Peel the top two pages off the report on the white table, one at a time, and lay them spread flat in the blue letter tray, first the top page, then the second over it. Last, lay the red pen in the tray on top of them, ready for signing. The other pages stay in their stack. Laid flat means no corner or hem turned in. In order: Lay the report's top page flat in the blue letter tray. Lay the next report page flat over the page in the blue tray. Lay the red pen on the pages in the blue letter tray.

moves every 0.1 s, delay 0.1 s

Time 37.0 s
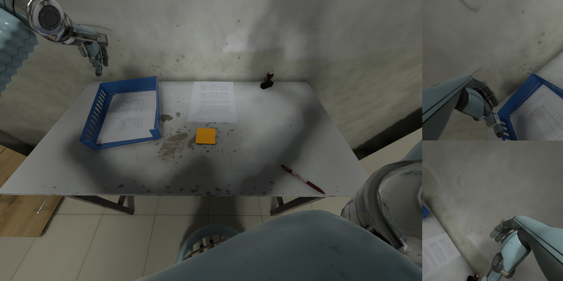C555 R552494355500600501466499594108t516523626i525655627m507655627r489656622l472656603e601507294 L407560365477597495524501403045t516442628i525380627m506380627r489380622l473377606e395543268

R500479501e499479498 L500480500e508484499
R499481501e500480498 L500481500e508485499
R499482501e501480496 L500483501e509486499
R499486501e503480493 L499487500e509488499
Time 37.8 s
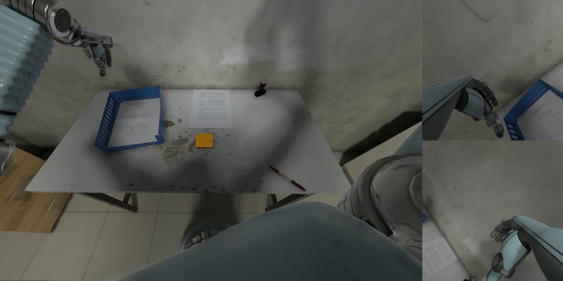C555 R550497362500600500466500594108t516523626i525655627m507655627r489656622l472656603e600509297 L405563371477597494524499403045t516442628i525380627m506380627r489380622l473377606e400550273

R500498498500500500500
hold
L503500498t500496499i500505500m500505500r500505500l500505500
R500499500 L509502495500502500500
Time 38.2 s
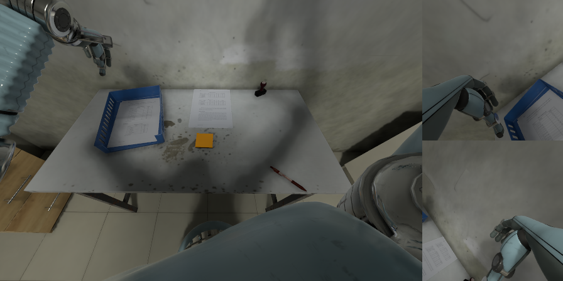C555 R550496362500600500466500594108t516523626i525655627m507655627r489656622l472656603e600509298 L405563371477597494524500403045t516442628i525380627m506380627r489380622l473377606e400550273

L518504491500503500500t500495499i500505500m500505499r500505500l500505500
L528507486500505499500t500499500i500501500m500501500r500504500l500504500
L538509482499506498500t500497500i500502500m500501500
L544510479499507498500i500502500m500502500
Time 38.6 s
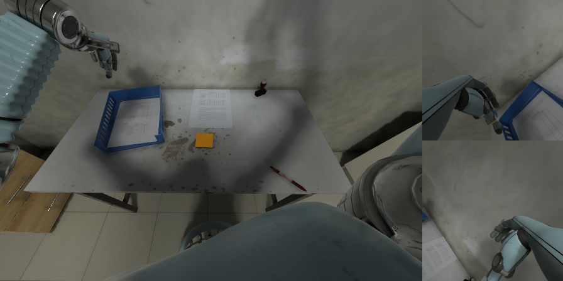C555 R550496362500600500466500594108t516523626i525655627m507655627r489656622l472656603e600509298 L415566366478597496518500402035t516437627i525385627m506385627r489386622l473383606e399554271

L547511478499508498500t500497500m500501500
L547512477498508498500t500494499i499504500m500502500
L547511477498508497500t500499500i500501500m500501500
L548511478499508497500t500501500
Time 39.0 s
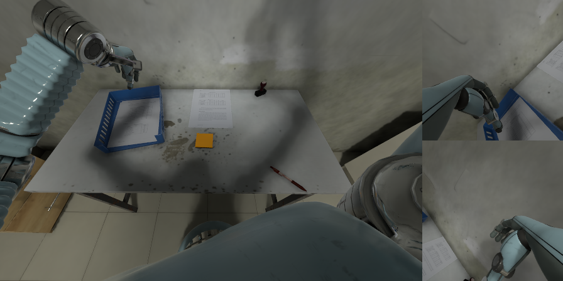C555 R550496362500600500466500594108t516523626i525655627m507655627r489656622l472656603e600509298 L435570357480598497507498400027t516432627i524389627m506387627r489387622l473384606e402561271

L547512478499508498500
L547512478498508498500
L548511478498508498500
L547511477499508498500
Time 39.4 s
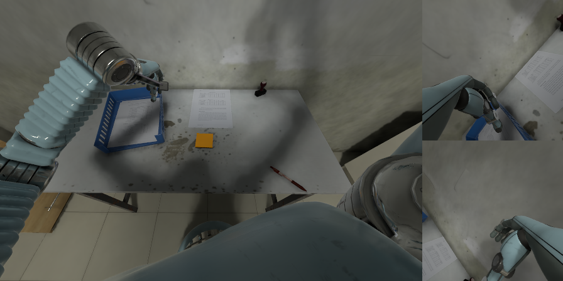C555 R550496362500600500466500594108t516523626i525655627m507655627r489656622l472656603e600509298 L456576347482598498495497400029t516434627i525388627m506387627r489387622l473384606e408566273

L546511477499508498500
L547512478498508497500e519508507
L547512478498508497500e520508508
L546511478499508498500
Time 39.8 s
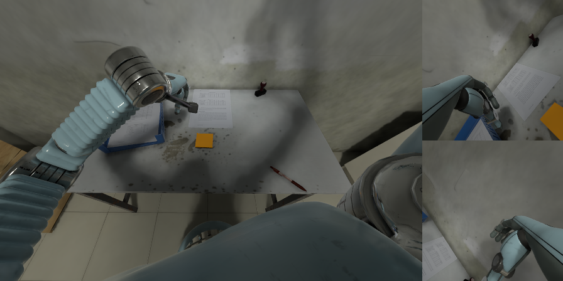C555 R550497362500600500466500594108t516523626i525655627m507655627r489656622l472656603e600509298 L477581338485599499483496402029t516434627i525388627m506387627r489387622l473384606e417571276

L546512478499508498500
L547511478499508498500
L547511477499508498500
L546511478499508498500
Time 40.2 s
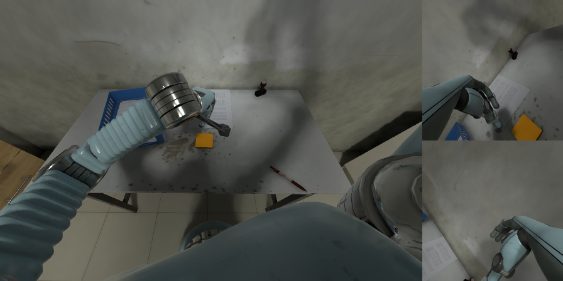C555 R550496362500600500466500594108t516523626i525655627m507655627r489656622l472656603e600509298 L498586328488599499471496404029t516434627i525388627m506387627r489387622l473384606e428575280

L546511478499508498500e524500508
L547511478499508497500e519487514
L547511478499508497500e517477518
L546512478499508498500e522481515
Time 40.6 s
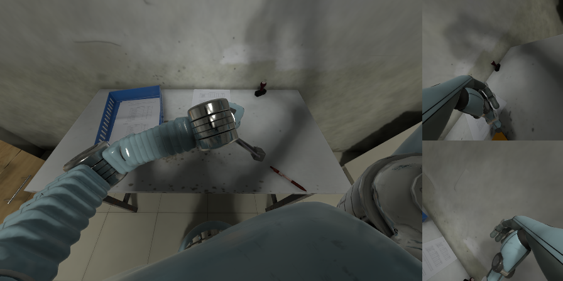C555 R550496362500600500466500594108t516523626i525655627m507655627r489656622l472656603e600509298 L519591319490600499460495408029t516434627i525388627m506387627r489387622l473384606e438571285

L546512478499508498500e528494508
L546512477499508497500e532504502
L545513478499508497500
L545515479499508497500e531500500
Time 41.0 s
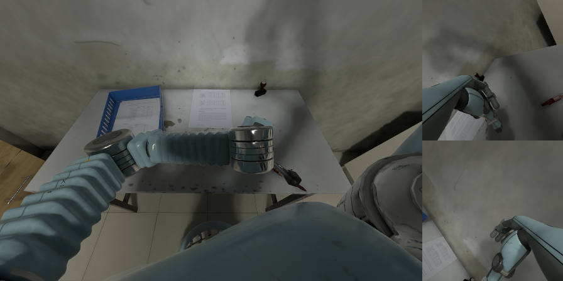C555 R550496362500600500466500594108t516523626i525655627m507655627r489656622l472656603e599509298 L539597309493600499449495414029t516434627i525388627m506387627r489387622l473384606e452571287

L545518479499507497500e529486506
L544520479500507498500e530476509
L540522481500507498500e530476507
L536522483499506498500e527482503
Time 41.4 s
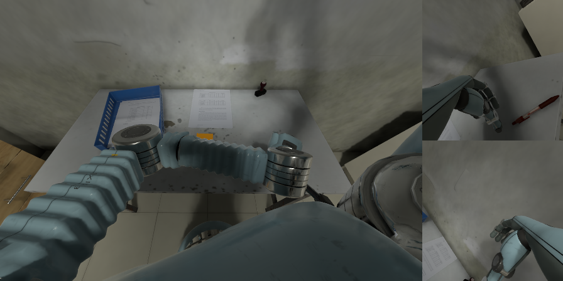C555 R550496362500600500466500594108t516523626i525655627m507655627r489656622l472656603e599509298 L559606300495600499440496420029t516434627i525388627m506387627r489387622l473384606e466563290

L528518487499505498500e521494498
L519512491500504498500e513502496
L510507495
hold
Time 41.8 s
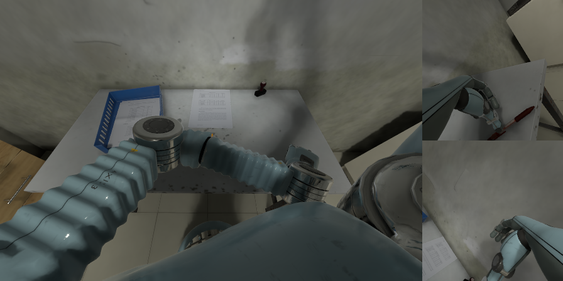C555 R550496362500600500466500594108t516523626i525655627m507655627r489656622l472656603e599509298 L570613295497600499434497425029t516434627i525388627m506387627r489387622l473384606e473561289

L500500500
hold
hold
L500505500
L500511500
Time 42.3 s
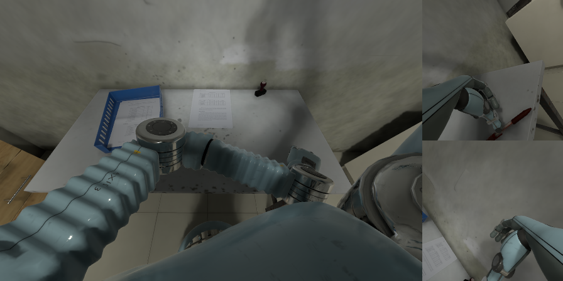C555 R550496362500600500466500594108t516523626i525655627m507655627r489656622l472656603e600509298 L571613295497600499434497424029t516434627i525388627m506387627r489387622l473384606e473562289

L500518500499501499500
L500521500
L499519500
L500514500e498512494
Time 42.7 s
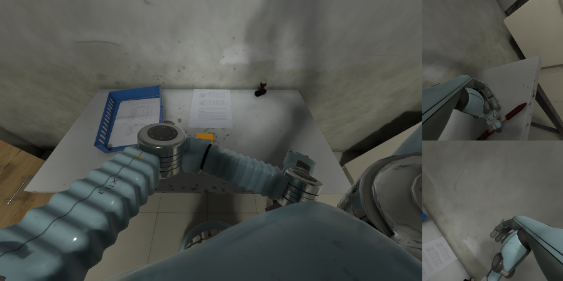C555 R550496362500600500466500594108t516523626i525655627m507655627r489656622l472656603e600509298 L571621295498600498434497425029t516434627i525388627m506387627r489387622l473384606e472566287

L500510500e497513494
L499508500e498512494
hold
L499504499i500499501
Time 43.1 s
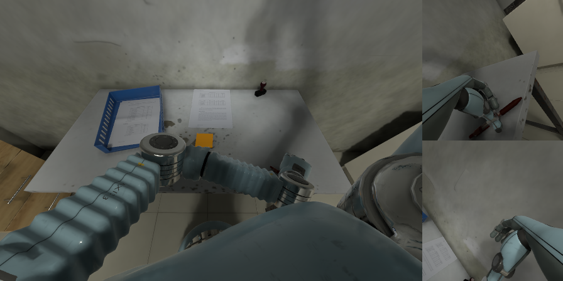C555 R550496362500600500466500594108t516523626i525655627m507655627r489656622l472656603e600509298 L571625295499600498434498425029t516434627i525389626m506387627r489387622l473384606e472571285

hold
hold
Lt500495501i500504501m500505500r500505500l500505500
Lt500494499i500505501
Lt500493499r500505500l500505500
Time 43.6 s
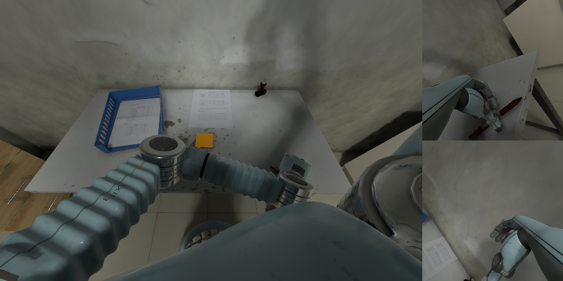C555 R550497362500600500466500594108t516523626i525655627m507655627r489656622l472656603e600509298 L571625295499600498434498425023t516430627i525390626m506391627r489391622l472388606e472571285

Li500505501m500505500r500505500l500505500
Lt500498500i500505501r500505500l500505500
Lm500505500r500505500l500505500
Li500505500m500504500r500505500l500505500
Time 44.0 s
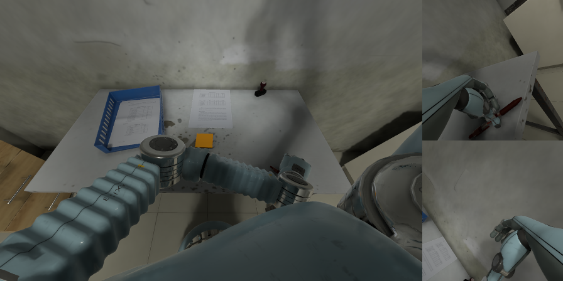C555 R550497362500600500466500594108t516523626i525655627m507655627r489656622l472656603e600509298 L571625295499600498434498425014t517425627i525393627m506396627r489397622l472394606e472571285

Li500505501m500504501r500505500l500505500
Lt500495499i500505500m500504500r500505500l500505500
Li500505500m500505500r500505500l500505500
Li500505500m500505500r500505500l500505500
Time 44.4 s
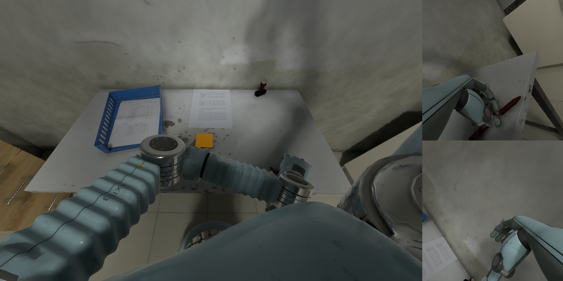C555 R550496362500600500466500594108t516523626i525655627m507655627r489656622l472656603e600509298 L571625295499600497434497425007t516423627i525400627m506401627r489403622l472400606e472571285

Lt500506501i499500500m500499500r500502500l500503500
Lt500501500i499502499m500501499l500501500
Lt501495498i499505499m500502499r500501500
Lt501489496i499507498m500504498r500502500
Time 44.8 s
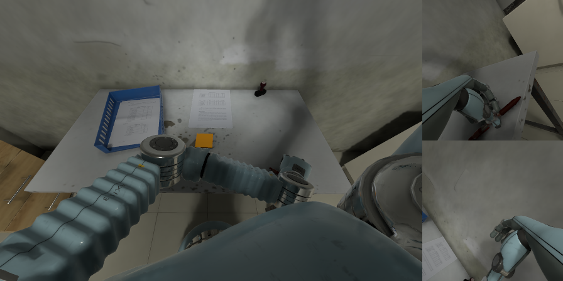C555 R550496362500600500466500594108t516523626i525655627m507655627r489656622l472656603e600509298 L571625295498600497434497425006t516425627i525402626m506402627r489405622l472403606e472571285

Lm500503499
Lt501491497i499506499m500503499
Lr500502499
hold
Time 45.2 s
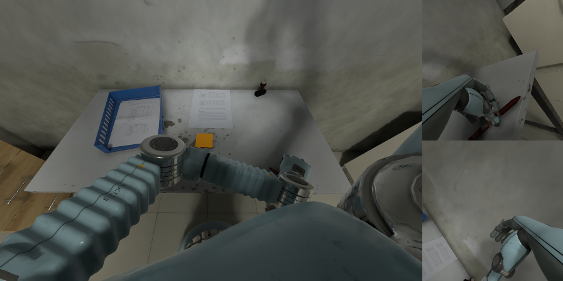C555 R550496362500600500466500594108t516523626i525655627m507655627r489656622l472656603e600509298 L571625295498600498434497425004t516423625i525403626m506403626r489405622l472403606e472571285

hold
L499496500
L498487501
L496473502
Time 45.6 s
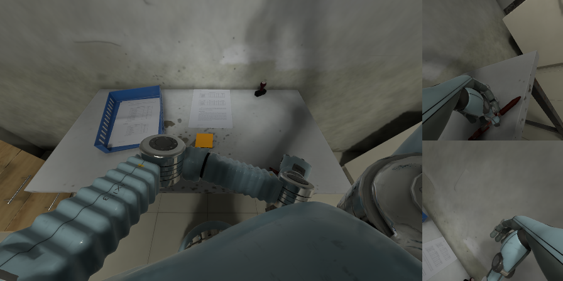C555 R550497362500600500466500594108t516523626i525655627m507655627r489656622l472656603e599509298 L571623295498600498434497425004t516423625i525403627m507403626r489406622l472403606e471570285

L491464504t501492497e492481512
L480462509e482474516
L469465514i499506498e470475516
L462470517e461480513
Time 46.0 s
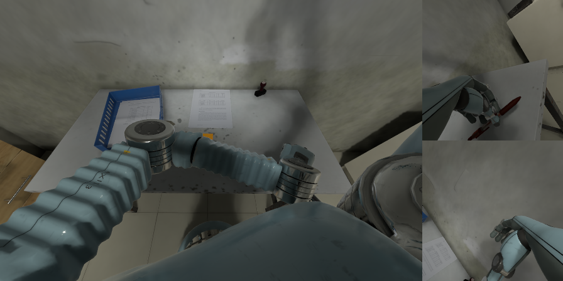C555 R550497362500600500466500594108t516523626i525655627m507655627r489656622l472656603e600509298 L562608299498600498434497425004t516423624i525403627m507403626r489406622l472403606e463561291

L458476519e456484509
L455483521e453487504
L453488521499499500500e451489500
L451494521499498500500e450491496
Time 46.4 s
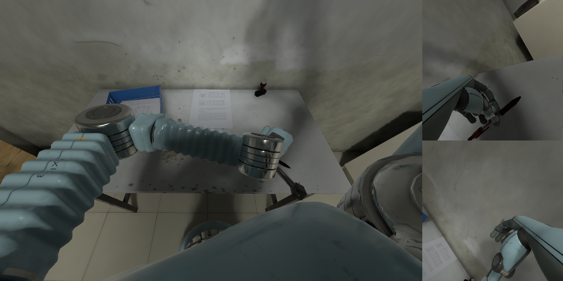C555 R550496362500600500466500594108t516523626i525655627m507655627r489656622l472656603e600509298 L543599308499600497434497425004t516423624i525403627m507403626r489406622l472403606e443555293

L451498522500497501500e451492492
L452500522t500493498e453492488
L452500521500498500500e454492484
L452500521500497500500e456491482
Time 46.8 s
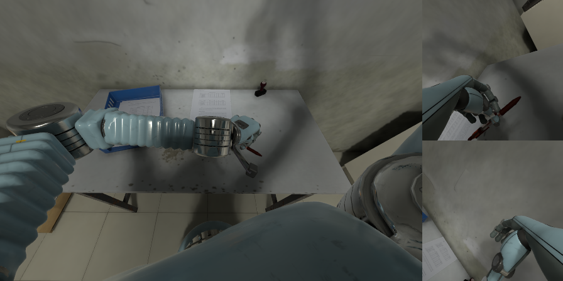C555 R550496362500600500466500594108t516523626i525655627m507655627r489656622l472656603e600509298 L522599317499600498437497423004t516423624i524403626m507403626r489406622l472403606e422552288

L452500521i499506498
L452501522500498501500
L452500522500497501500
L452500522500497500500r500502499
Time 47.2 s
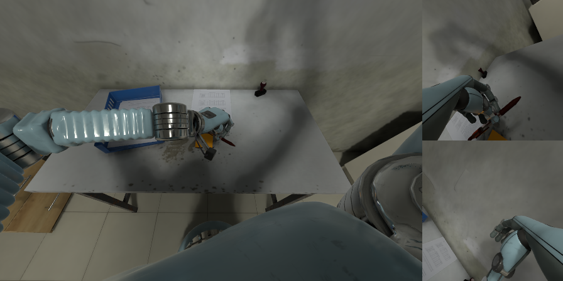C555 R550497362500600500466500594108t516523626i525655627m507655627r489656622l472656603e600509298 L501599326498600498440497420004t516423624i524403626m507403626r489406622l472403606e405547278

L452500521500498500500
L451500521500498500500
L452500522500497500500e479481480
L452500522500497501500e483481483
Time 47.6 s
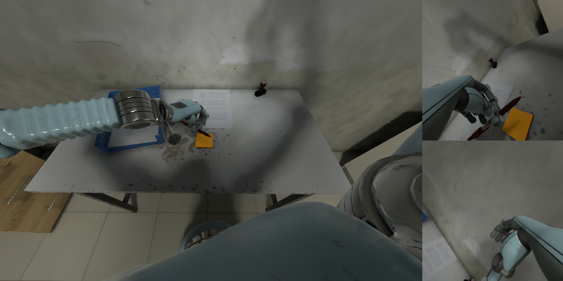C555 R550497362500600500466500594108t516523626i525655627m507655627r489656622l472656603e600509298 L480599336499600497442497418004t516423624i524403626m506403626r489406622l472403606e394541268

L452500521500497501500
L452500521m500503499
L452500521500498500500
L452499522500497500500
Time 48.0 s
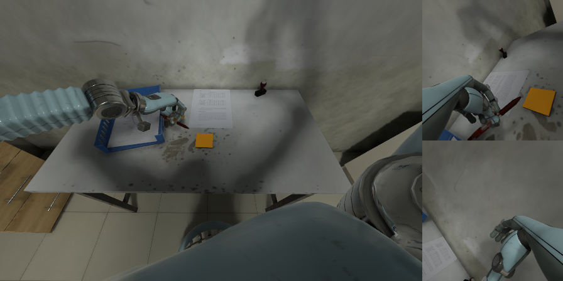C555 R550496362500600500466500594108t516523626i525655627m507655627r489656622l472656603e600509298 L458599345499600497445497417004t516424624i524403626m507403626r489406622l472403606e388534262

L452500522500497500500t501493499
L452500521500498501500
L452501521500498501500
L452500521501498500500
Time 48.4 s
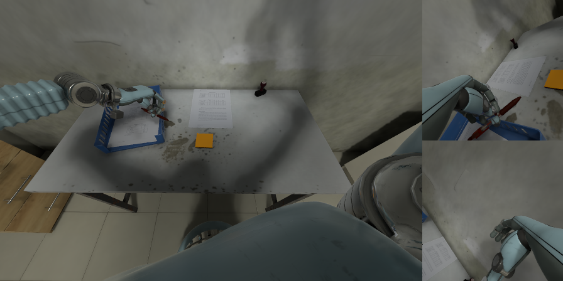C555 R550496362500600500466500594108t516523626i525655627m507655627r489656622l472656603e600509298 L437599355499600497448496415004t516424625i524403626m507403626r489406622l472403606e387534259

L452500521501498500500
L453501521500497501500
L454503521i499507498
L457509519500498501500
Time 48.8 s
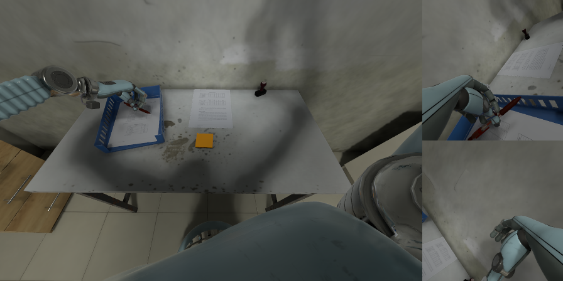C555 R550496362500600500466500594108t516523626i525655627m507655627r489656622l472656603e600509298 L416600364499600497451496413004t516424625i524403626m507403626r489406622l472403606e388541261

L462518517
L473526512501498501500
L484532507t500493497
L491534503e513518510
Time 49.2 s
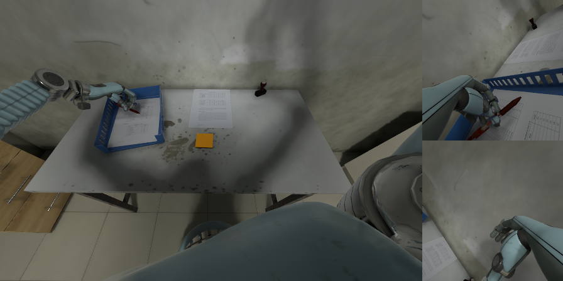C555 R550496362500600500466500594108t516523626i525655627m507655627r489656622l472656603e600509298 L404610369499600497452497412004t516424625i524404626m507404626r489406621l472403606e395550267

L496532502e513516509
L499524501500500500500e510513506
L500517500t501493498e507510503
L500512499e505507502
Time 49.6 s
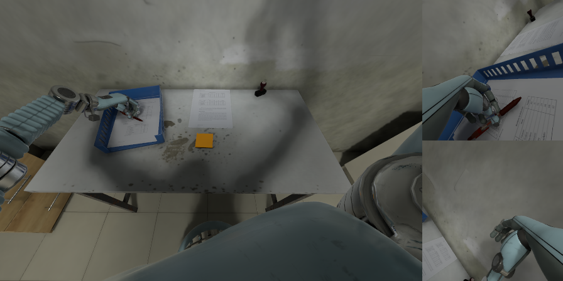C555 R550496362500600500466500594108t516523626i525655627m507655627r489656622l472656603e600509298 L403621370499600497452497412003t516424624i524404626m507404626r489406621l472403606e399556270

L500509499
L500505500
hold
Lt501494498i499504499m500501500r500501500
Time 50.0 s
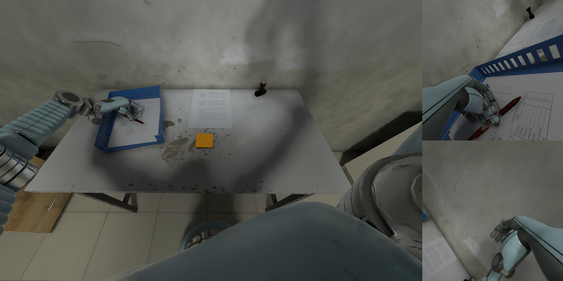C555 R550497362500600500466500594108t516523626i525655627m507655627r489656622l472656603e600509298 L403624370499600497452497412003t516424624i524404626m507404626r489406621l472403606e401557271

hold
Lt501496499i499502499r500500501
Lt499504504i500496501m500494501r500494501l500493502
L500499500t499515505i501483501m500484501r500482502l499483503
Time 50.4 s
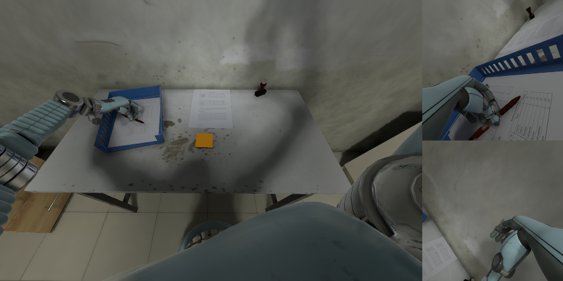C555 R550497362500600500466500594108t516523626i525655627m507655627r489656622l472656603e600509298 L403624370499600497452497412005t516424625i524402627m507402627r489405622l472401607e401557271

L500498500t500517503i502474501m500478501r500475501l500478500
L500497500t500520501i500477501m499482501l500478499
L500493500i500481499m500485499r500487499l501486498
L500486499i499492499m500492499r500491499l501491499
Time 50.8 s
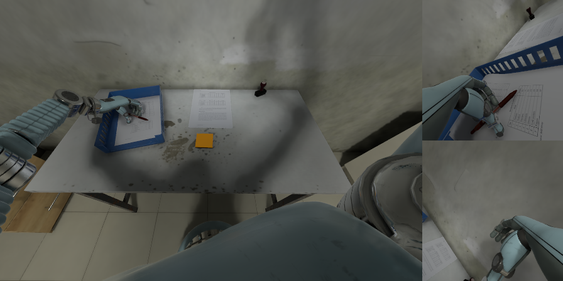C555 R550497362500600500466500594108t516523626i525655627m507655627r489656622l472656603e600509298 L403623370499600497452497412051t516444628i525375628m506379628r489380623l472375607e400556270

L499474498t500503499i500499499m500496499r500494499
L498464497i500503500
L495457492
L493454487i500502500e479470482
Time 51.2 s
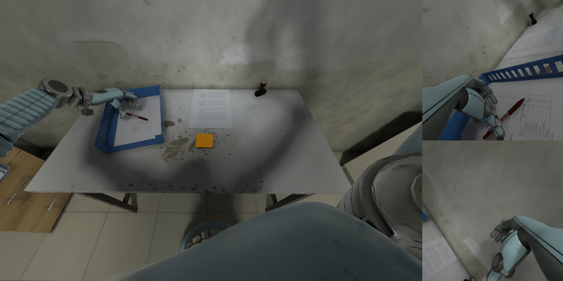C555 R550497362500600500466500594108t516523626i525655627m507655627r489656622l472656603e600509298 L402608368499600497453497412056t516446628i525374627m506375627r488374622l473371607e393548266

L492457484t500501500
L492463484
L494474488
L495484492
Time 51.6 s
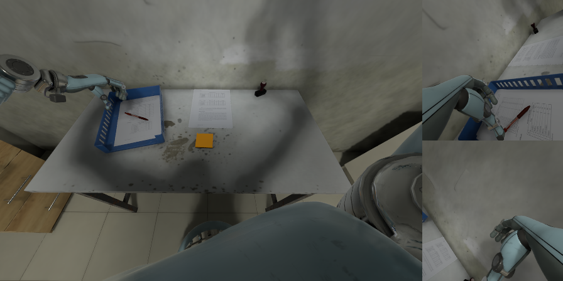C555 R550496362500600500466500594108t516523626i525655627m507655627r489656622l472656603e600509298 L399592362499600497453497412056t516447628i525375627m506375627r488374622l473371607e386539258

L498492497
L500497499
hold
hold
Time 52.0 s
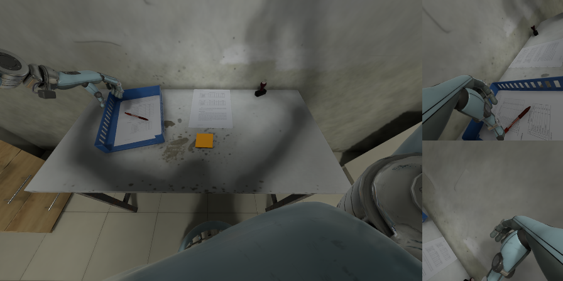C555 R550496362500600500466500594108t516523626i525655627m507655627r489656622l472656603e600509298 L398590361499600497452497412056t516447628i525375627m506375627r488374622l473371607e386538257

hold
hold
hold
L500500500
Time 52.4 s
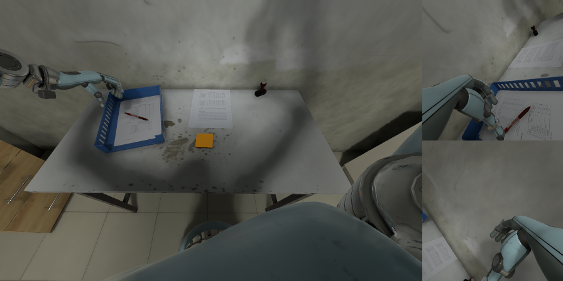C555 R550496362500600500466500594108t516523626i525655627m507655627r489656622l472656603e600509298 L398590361499600497452497412056t516447628i525375627m506375627r488374622l473371607e386538257

hold
hold
hold
hold
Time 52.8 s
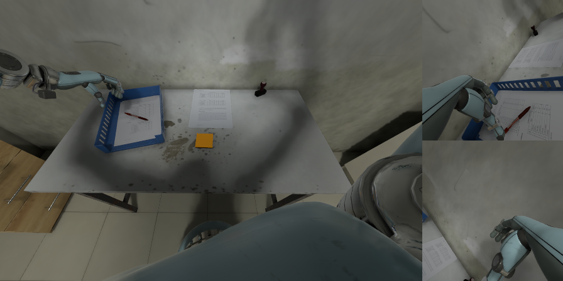C555 R550496362500600500466500594108t516523626i525655627m507655627r489656622l472656603e600509298 L398591361499600497452497412056t516447628i525375627m506375627r488374622l473371607e386538258

hold
hold
hold
hold
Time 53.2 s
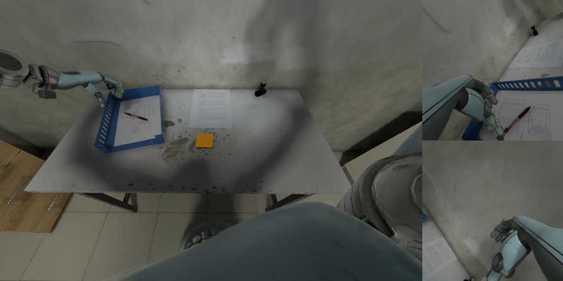C555 R550496362500600500466500594108t516523626i525655627m507655627r489656622l472656603e600509298 L398591361499600497452497412056t516447628i525375627m506375627r488374622l473371607e386538258

hold
hold
hold
hold
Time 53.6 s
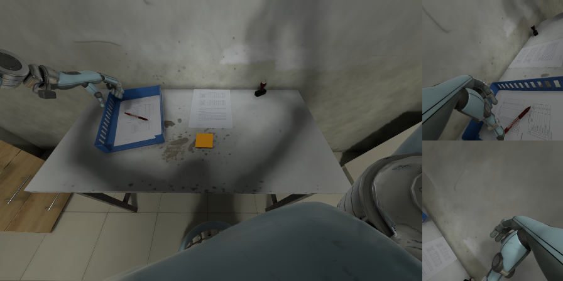C555 R550496362500600500466500594108t516523626i525655627m507655627r489656622l472656603e600509298 L398591361499600497452497412056t516447628i525375627m506375627r488374622l473371607e386538258

hold
hold
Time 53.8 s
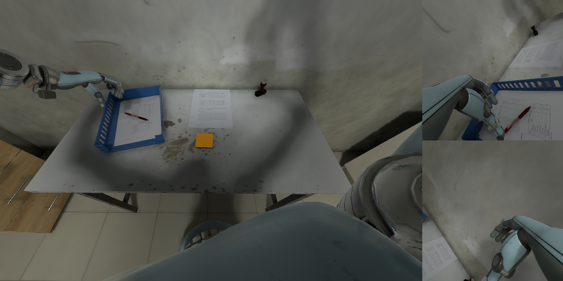C555 R550496362500600500466500594108t516523626i525655627m507655627r489656622l472656603e600509298 L398591361499600497452497412056t516447628i525375627m506375627r488374622l473371607e386538258

hold
hold
hold
hold
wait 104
done
